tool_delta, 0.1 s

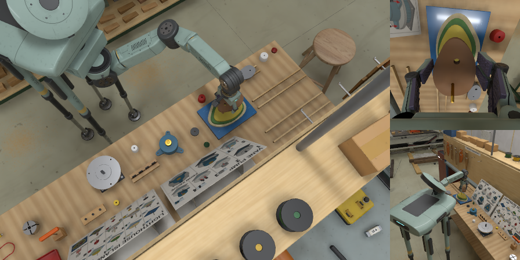R 153 1250 542, 4 100 5, -65 -1 76, 78. Base. Camera 1412, 1 95 32, 100 -1 0

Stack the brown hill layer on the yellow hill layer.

R502500537500500500489 B500500500
